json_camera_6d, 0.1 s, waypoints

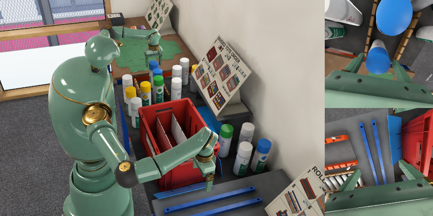R 154 271 1180, 2 77 64, -31 -60 73, 110. L -60 -298 2033, -2 77 64, -95 19 -25, 80. Base. Camera 1264, 1 -77 -64
{"right": {"position": [0.154, 0.271, 1.180], "rotation": [-0.950, 0.212, -0.231, -0.313, -0.604, 0.733], "gripper": 0.110}, "left": {"position": [-0.060, -0.298, 2.033], "rotation": [0.318, 0.610, -0.726, -0.948, 0.192, -0.254], "gripper": 0.080}, "base": [0.000, 0.000, 0.000]}

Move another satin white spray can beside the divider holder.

{"right": {"position": [0.153, 0.272, 1.181], "rotation": [-0.950, 0.212, -0.231, -0.313, -0.603, 0.733], "gripper": 0.110}, "left": {"position": [-0.060, -0.299, 2.032], "rotation": [0.318, 0.606, -0.730, -0.948, 0.192, -0.253], "gripper": 0.080}, "base": [0.000, 0.000, 0.000]}
